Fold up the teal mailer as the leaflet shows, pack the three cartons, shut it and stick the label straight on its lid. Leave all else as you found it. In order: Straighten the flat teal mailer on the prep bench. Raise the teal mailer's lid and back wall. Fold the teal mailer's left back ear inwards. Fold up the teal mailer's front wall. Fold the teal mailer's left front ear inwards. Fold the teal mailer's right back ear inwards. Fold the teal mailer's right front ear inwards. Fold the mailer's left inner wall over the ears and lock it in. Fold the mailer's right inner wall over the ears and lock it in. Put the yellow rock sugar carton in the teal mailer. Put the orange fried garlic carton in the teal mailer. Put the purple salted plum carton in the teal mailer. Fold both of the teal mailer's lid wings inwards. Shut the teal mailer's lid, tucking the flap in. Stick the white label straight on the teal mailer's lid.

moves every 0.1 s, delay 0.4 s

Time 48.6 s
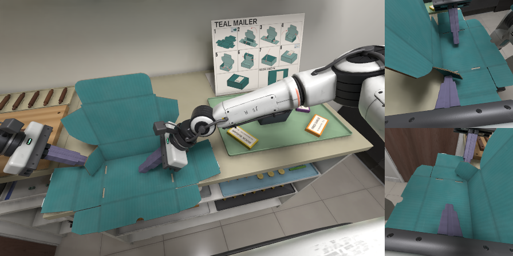C550 R461623311431571487480498598000e574542317 L426617313562576518526502403000e389588227 E488550

L510506511499498500500
L507503493499503502500
L508501474499509503500
L510500460498513505500
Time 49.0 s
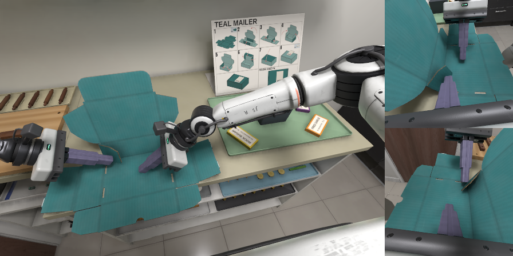C550 R461623311431571487480498598000e574542317 L439618318564571529541501409000e394593228 E488550

L510498455499510502500e486492472
L509496456502501494500e480484450
L508496458504494489500e477474434
L509497462504492487500e483470433
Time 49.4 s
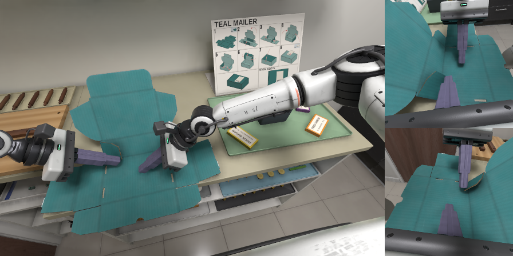C550 R461623311431571487480498598000e574542317 L443618312564573524534501406000e393592224 E488550

L509498467504491486500e499479438
L507499470504491487500e522497439
L507502468505491487500e545510436
L508509462506489485500e561506430
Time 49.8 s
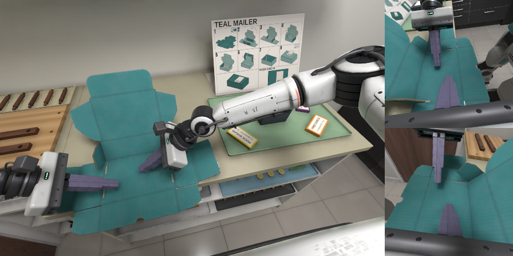C550 R461623311431571487480498598000e574542317 L448617292569567527535503406000e385583199 E488550

L509516459507488484500e570497433
L507530470505492489500e562502460
L505543486503496494500e540512490
L502540505501499497500e515518510
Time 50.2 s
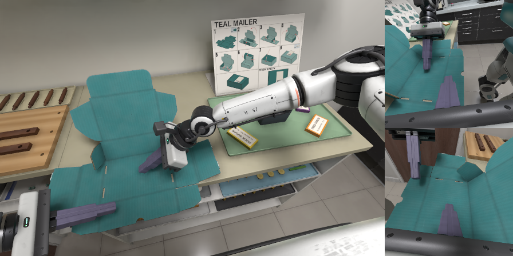C550 R461623311431571487480498598000e574542317 L452616277576549543548502412000e402583169 E488550

L499528519
L498506522
L497487518
L497473512498501502500
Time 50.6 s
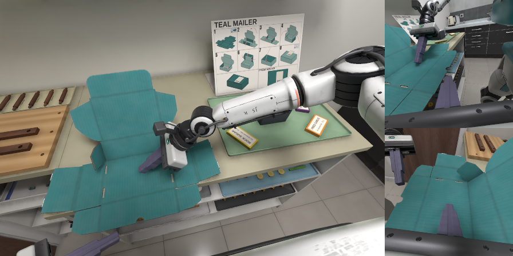C550 R460623311431571487480498598000e574542317 L455630267576534555559501419000e421587161 E488550

L498466510497501503500
L498466512495503506500
L497469515494506509500
L495475522495509509500
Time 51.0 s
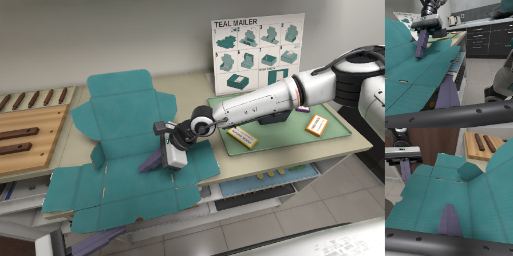C550 R460623311431571487480498598000e574542317 L454630274576534555558501418000e417589166 E488550

R505525496 L494481528495511508500
L492490532496511507500
L491498534498509505500
L492502529499507503500
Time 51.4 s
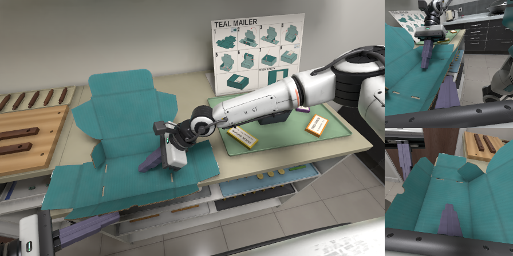C550 R460623311431571487480498598000e574542317 L453616279575546546552501415000e400587176 E488550

L494502521500504502500
L497502513
L498501507
hold
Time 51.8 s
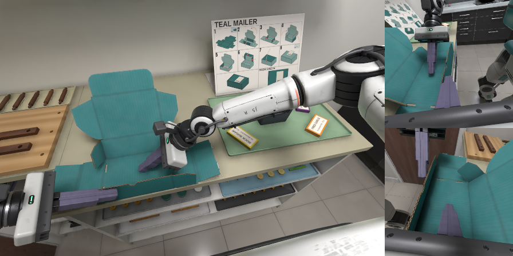C550 R460623312431571488480498598000e574542317 L450612291577556531538499407000e388587200 E488550

hold
L496501508501502500500
L493501511501504500500
hold
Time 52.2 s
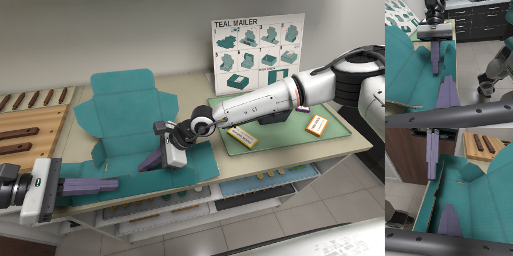C550 R460623312431571488481497598000e574542317 L449613295577558528535499406000e387587203 E488550

L496501505501500500500
hold
L498502503
L498502501
